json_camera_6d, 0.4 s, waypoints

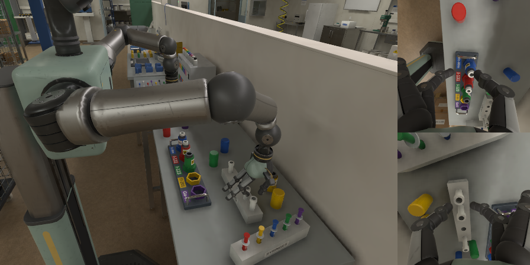R 190 210 845, -9 87 48, -97 4 -26, 33, tips 0 -31 144, 23 102 130, 0 19 144, -23 98 134. L -131 -113 1216, -2 87 49, 97 -11 22, 37, tips 0 29 145, 23 -102 129, 0 -27 146, -23 -101 131. Base. Camera 721, 2 -87 -49
{"right": {"position": [0.190, 0.210, 0.845], "rotation": [0.243, 0.483, -0.841, -0.966, 0.038, -0.257], "gripper": 0.033, "thumb": [0.000, -0.031, 0.144], "index": [0.023, 0.102, 0.130], "middle": [0.000, 0.019, 0.144], "ring": [-0.023, 0.098, 0.134]}, "left": {"position": [-0.131, -0.113, 1.216], "rotation": [-0.242, -0.477, 0.845, 0.970, -0.105, 0.218], "gripper": 0.037, "thumb": [0.000, 0.029, 0.145], "index": [0.023, -0.102, 0.129], "middle": [0.000, -0.027, 0.146], "ring": [-0.023, -0.101, 0.131]}, "base": [0.000, 0.000, 0.000]}

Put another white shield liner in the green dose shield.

{"right": {"position": [0.190, 0.211, 0.846], "rotation": [0.241, 0.483, -0.842, -0.966, 0.041, -0.254], "gripper": 0.042, "thumb": [0.000, -0.031, 0.145], "index": [0.023, 0.103, 0.129], "middle": [0.000, 0.029, 0.146], "ring": [-0.023, 0.103, 0.129]}, "left": {"position": [-0.131, -0.113, 1.216], "rotation": [-0.242, -0.477, 0.845, 0.970, -0.105, 0.219], "gripper": 0.038, "thumb": [0.000, 0.028, 0.145], "index": [0.023, -0.102, 0.130], "middle": [0.000, -0.027, 0.146], "ring": [-0.023, -0.103, 0.128]}, "base": [0.000, 0.000, 0.000]}
